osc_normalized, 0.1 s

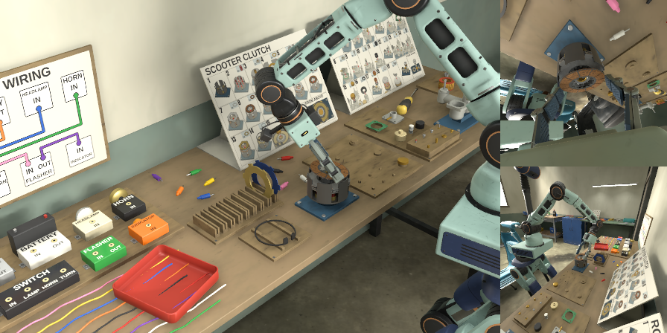R 439 24 934, -34 -43 -84, 78 -63 1, 96. Base. Camera -227 1211 1778, 52 -67 -53, -80 -60 -2

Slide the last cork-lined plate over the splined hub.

[0.001, 0.001, -0.021, 0.000, -0.001, 0.004, -0.33, 0.000, 0.000, 0.000]
